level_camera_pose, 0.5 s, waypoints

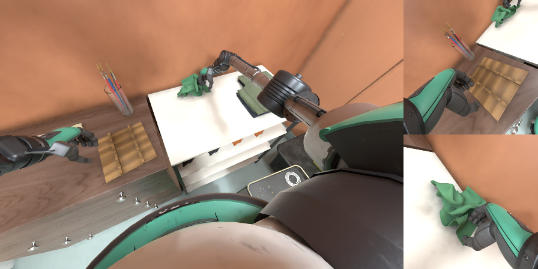R 33 505 641, 0 100 1, -74 -1 67, 38, tips 15 21 124, 21 73 125, 4 73 125, -13 74 122, -28 76 109. L -343 396 180, 0 100 -1, 13 -1 -99, 40, tips 15 -19 124, 21 -74 125, 4 -74 125, -13 -75 122, -28 -77 109. Base. Head -20 54. Camera 679, 2 85 53, 100 -2 0
R508626410500600501426499567038t500500500i500500500m500500500r500500500l500500500 L414599295500600499513499401040t500500500i500500500m500500500r500500500l500500500 B500500500 E500500

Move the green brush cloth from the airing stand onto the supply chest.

R508628410500600501425499567038i500499500 L414599295500600499513499401039i500501500
